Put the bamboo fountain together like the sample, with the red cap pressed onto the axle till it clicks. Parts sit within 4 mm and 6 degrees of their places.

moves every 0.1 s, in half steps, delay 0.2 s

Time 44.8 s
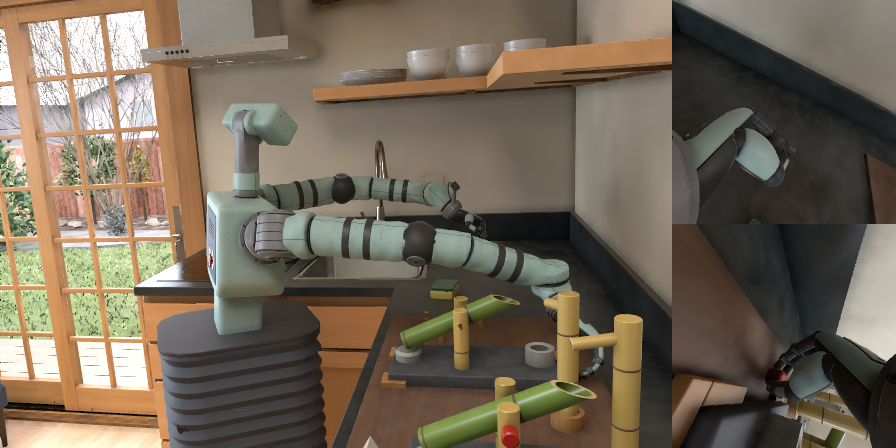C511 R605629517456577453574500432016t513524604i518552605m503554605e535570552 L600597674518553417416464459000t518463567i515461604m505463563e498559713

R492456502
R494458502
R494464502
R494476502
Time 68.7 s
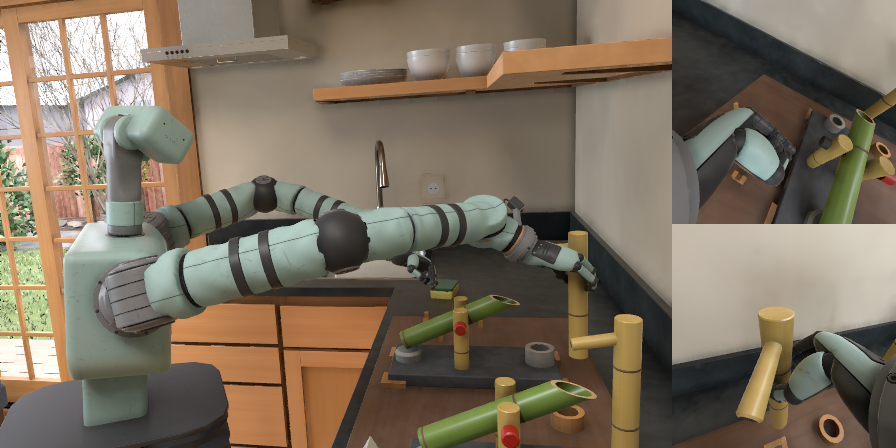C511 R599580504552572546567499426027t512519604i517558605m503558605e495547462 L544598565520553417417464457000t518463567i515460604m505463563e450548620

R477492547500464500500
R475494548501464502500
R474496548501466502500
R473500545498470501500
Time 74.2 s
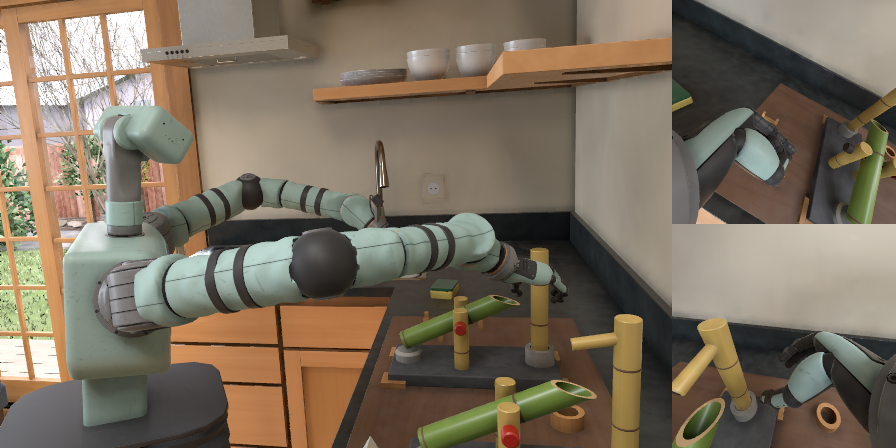C511 R582585504526573564592501462046t513510605i518569605m503569605e490548438 L537590585520553417417464457000t518463567i515460604m505463563e438547633

hold
hold
hold
hold
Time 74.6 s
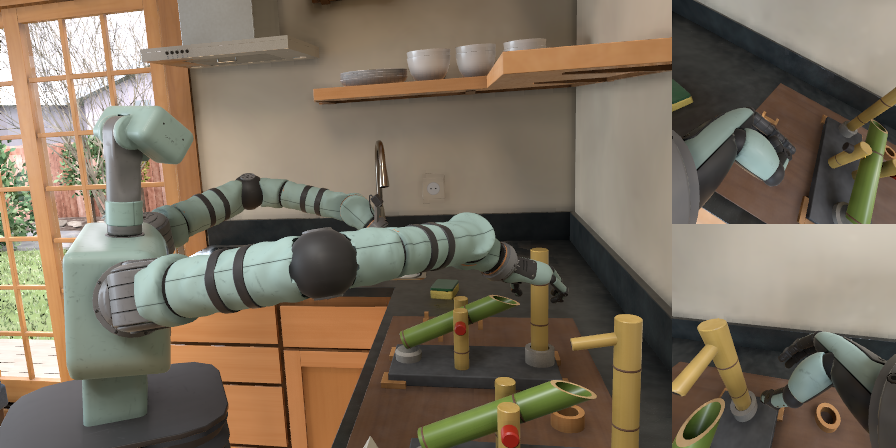C511 R582585504526573564592501462046t513510605i518569605m503569605e490548438 L537590585520553417417464457000t518463567i515460604m505463563e438547633

hold
hold
hold
hold
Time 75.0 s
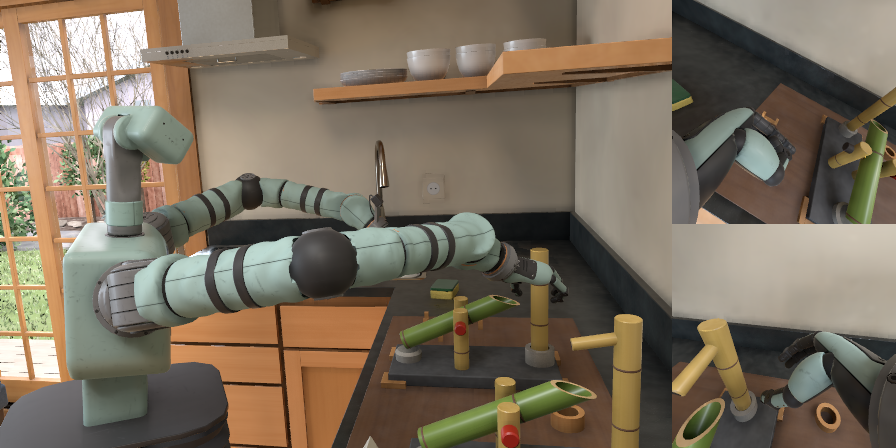C511 R582585504526573564592501462046t513510605i518569605m503569605e490548438 L537590585520553417417464457000t518463567i515460604m505463563e438547633

done
